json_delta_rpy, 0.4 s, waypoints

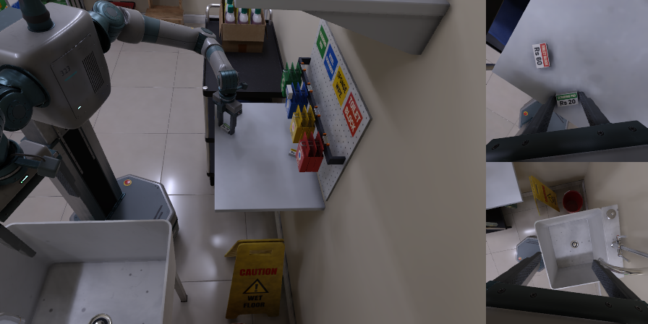R 387 -462 406, 0 0 -100, 0 -100 0, 128. L 518 281 15, -1 0 -100, 89 -45 -1, 63. Base. Camera 803 -638 974, -13 61 -78, 96 28 7

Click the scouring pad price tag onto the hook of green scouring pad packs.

{"right": {"position": {"x": 0.2, "y": 0.6, "z": 0.2}, "rotation": {"roll": 0.0, "pitch": -0.1, "yaw": 0.0}}, "left": {"position": {"x": 2.3, "y": 1.7, "z": 4.9}, "rotation": {"roll": 0.0, "pitch": -0.3, "yaw": 0.4}, "grip": 0.31}, "base": {"forward": 0.0, "left": 0.3, "turn_left": 0.0}}
